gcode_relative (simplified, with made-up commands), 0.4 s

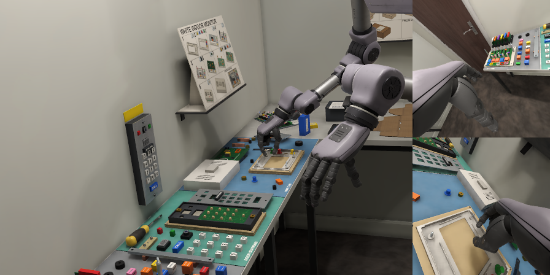R 305 -409 56, 3 1 -100, 97 -26 3, 11, tips 15 28 124, 22 65 125, 5 43 74, -11 40 65, -27 38 59. L 592 425 283, 0 0 -100, -100 0 0, 96, tips 15 12 123, 26 -105 124, 5 -106 125, -16 -106 122, -40 -102 103. Base. Camera 1113 1197 706, -31 -90 -30, -93 36 -11

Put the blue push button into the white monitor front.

T1 G91 G1 X65.9 Y57.3 Z2.6 A-0.1 B1.0 C3.2 S11.3
T1 M100 (ring) 0.2 0.1 1.0
